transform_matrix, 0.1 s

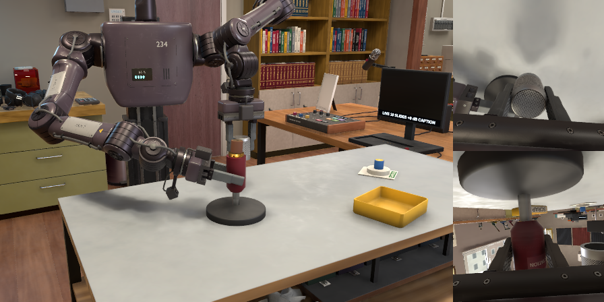R 626 116 895, 32 91 -26, -94 33 0, 46. L 526 160 940, 0 0 -100, -2 100 0, 47. Base. Camera 1501 -214 1212, -91 31 -26, 32 95 0
right matrix: -0.088 -0.943 0.322 0.626 -0.246 0.334 0.910 0.116 -0.965 0.001 -0.261 0.895; gripper: 0.046
left matrix: -1.000 -0.018 -0.001 0.526 -0.018 1.000 0.000 0.160 0.001 0.000 -1.000 0.940; gripper: 0.047
base: 0.000 0.000 0.000

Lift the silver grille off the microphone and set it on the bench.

right matrix: -0.087 -0.943 0.321 0.625 -0.247 0.332 0.910 0.117 -0.965 0.000 -0.261 0.896; gripper: 0.038
left matrix: -0.997 0.078 0.000 0.500 0.078 0.997 -0.001 0.173 0.000 -0.001 -1.000 0.893; gripper: 0.041
